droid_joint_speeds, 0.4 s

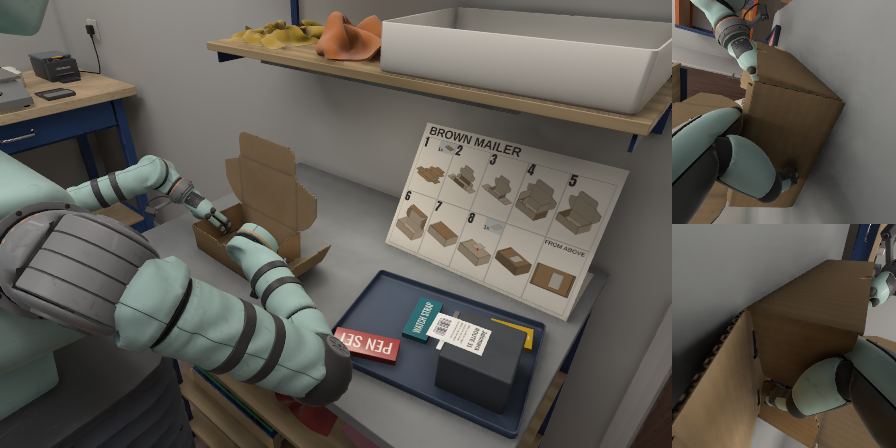R joints 41 36 -54 112 31 -62 -10, 498 -39 823, 75 -13 -64, 9 99 -11, 0, tips 13 33 105, 18 43 106, 2 42 104. L joints 25 41 -18 101 99 -68 -60, 501 168 823, 47 -21 -86, 5 98 -21, 4, tips 11 -35 101, 17 -51 104, 3 -53 103. Torso joints 226. Base. Camera -60 -647 1415, 66 53 -52, 62 -78 -1

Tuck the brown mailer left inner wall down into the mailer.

[0.00, 0.00, 0.00, 0.00, 0.00, 0.00, 0.00, 1.00, 0.000, 0.000, 0.000, 0.000, 0.000, 0.000, 0.000, 0.000, 0.000, -0.01, -0.02, 0.00, -0.04, 0.00, 0.01, -0.05, 0.99, -0.003, 0.006, 0.003, 0.000, 0.000, 0.000, 0.000, -0.004, -0.001, -0.001, 0.000, 0.000, 0.000]
